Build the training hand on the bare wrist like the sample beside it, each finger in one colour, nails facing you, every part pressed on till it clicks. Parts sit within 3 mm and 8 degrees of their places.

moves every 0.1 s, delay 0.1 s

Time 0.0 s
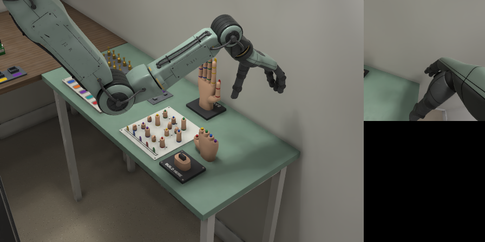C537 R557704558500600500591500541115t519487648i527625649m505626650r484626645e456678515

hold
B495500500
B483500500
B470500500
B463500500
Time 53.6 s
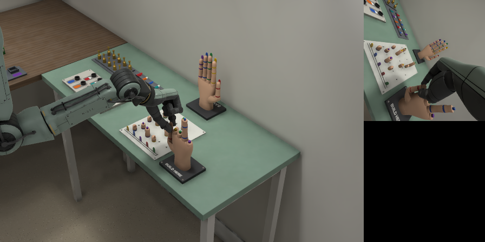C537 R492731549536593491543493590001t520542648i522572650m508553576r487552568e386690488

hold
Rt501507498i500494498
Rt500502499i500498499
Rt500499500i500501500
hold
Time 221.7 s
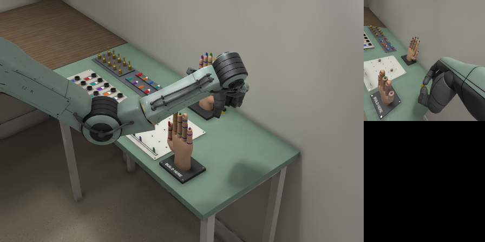C537 R528702532482598508544500590000t522542629i525567630m508553578r487550569e452682490

R496483503504512507500
R496490502505514508500
R495491501506515509500
R494492501507516509500
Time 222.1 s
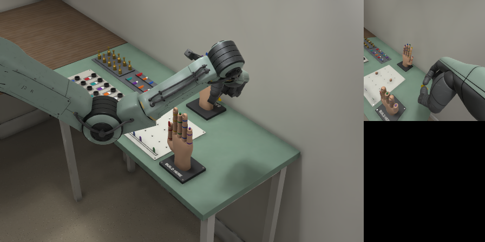C537 R526694533474595519560500580000t522542629i525567630m508553578r487550569e451683489

R493492502507516509500
R492493502508516508500
R492493502508516507500
R491494502509516507500
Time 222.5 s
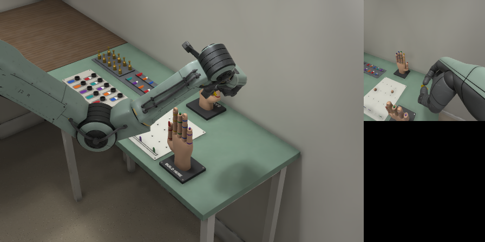C537 R522691535469588537578501563000t522542629i525567630m508553578r487550569e446689487

R489495503509516507500
R489496503510516506500
R489496503510516505500
R488497502510516504500
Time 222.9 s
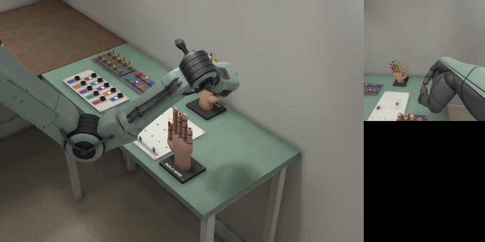C537 R519688536472579554590502544000t522542629i525567630m508553578r487550569e439694486

R488499502511516504500
R488500503511516504500
R488501503511516503500
R488502502511516502500
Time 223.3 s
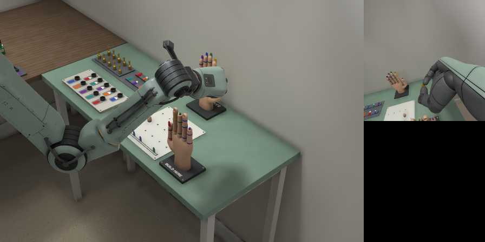C537 R513687538485566573598502518000t522542629i525567630m508553578r487550569e423705485

R488503502511516501500
R488504502511516500500
R488505502511516500500
R487507502511516499500
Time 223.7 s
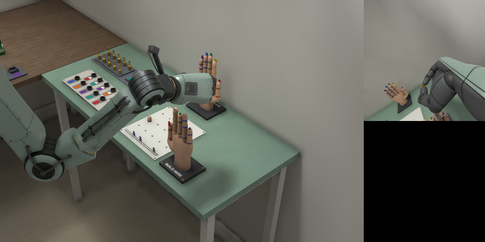C537 R510687539502555584600502496000t522542629i525567630m508553578r487550569e410711485

R487508503511516498500
R487508503512516498500
R487509502511516497500
R488509502511517496500
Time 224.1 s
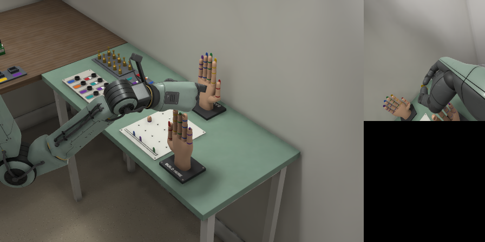C537 R505690541524540589596503473000t522542629i525567630m508553578r487550569e390716485

R488509503511516496500
R489508503509514496500
R491507503507512496500
R492506502506511496500
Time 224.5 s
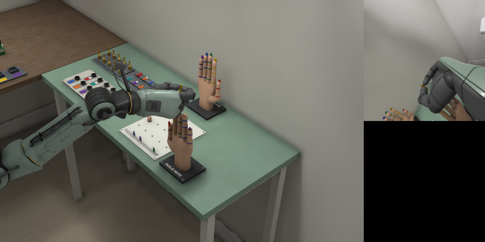C537 R501693541547524585587504451000t522542629i525567630m508553578r487550569e373718482

R493506502506510497500t500504498i500497499r500501500
R494505502506509497500
R495505502505509497500
R495506502505509496500
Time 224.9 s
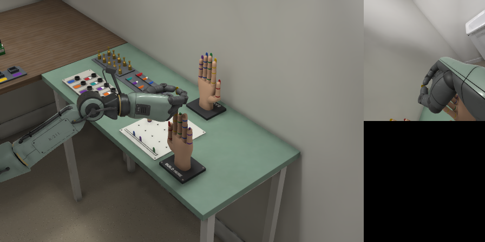C537 R498695542561513578578504438000t522542629i525567631m508553578r487551569e366717478

R495507502505508496500
R495507501504508496500
R496507501504508496500
R496511501503505498500
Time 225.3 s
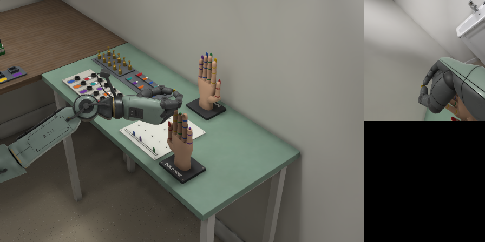C537 R496698543571505570570504429000t522542629i525567631m508553578r487551569e365717476

R497514501501502499500
R498516500
R500516500
R500510500
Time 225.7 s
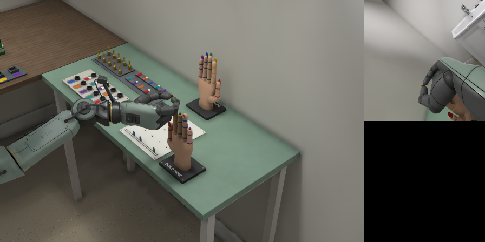C537 R495703543574502568568504426000t522542629i525567631m508553578r487551569e365717475

hold
hold
hold
hold
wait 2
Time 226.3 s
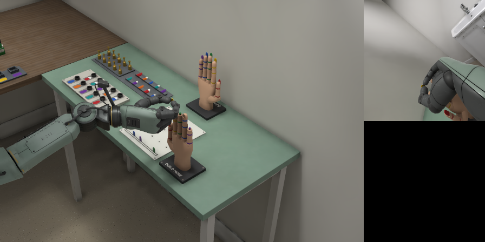C537 R495705543574502568568504426000t522542629i525567631m508553578r487551569e364717475

R501501500
R502503501
R502505501
R502506501
R501506501
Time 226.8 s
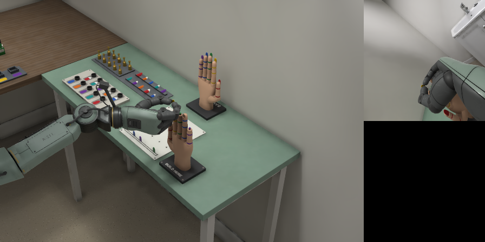C537 R496707543574502568568504426000t522542629i525567631m508553578r487551569e365717475

R500506501
R500505501
R500505500
hold
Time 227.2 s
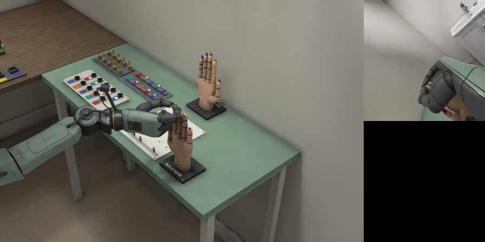C537 R496710544573502568568504426000t522542629i525567631m508553578r487551569e365717475

hold
hold
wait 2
R501500500500499500500
hold
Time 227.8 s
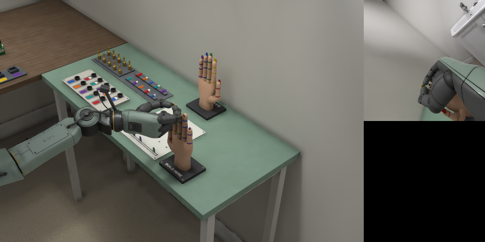C537 R496710544573502568568504427000t522542629i525567631m508553578r487551569e365717475

R500501500500499500500
R500502501
R500501501500499500500
hold
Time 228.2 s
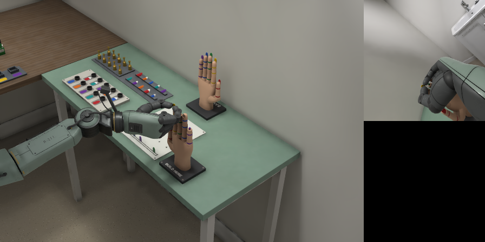C537 R496711544572502569569504428000t522542629i525567631m508553578r487551569e365717476

R500500500
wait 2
R500501500
hold
R500501500
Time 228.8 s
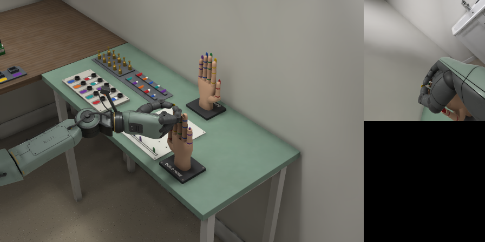C537 R496711544572502569569504428000t522542629i525567631m508553578r487551569e364717475

R500501500
R500501500
R500502500
hold
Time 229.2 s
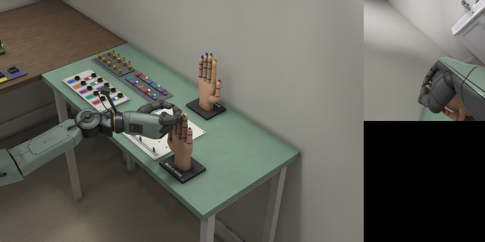C537 R496711544572502569569504428000t522542629i525567631m508553578r487551569e364717475

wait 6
R500501500
hold
hold
Rt501504498i501496498
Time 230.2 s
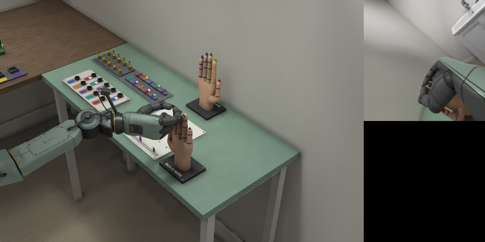C537 R496712544572502569569504428000t522542629i525567631m508553578r487551569e364717475

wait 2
Rt500502499i500498499
Rt499500500i499500500
Rt500499500i500501500
hold
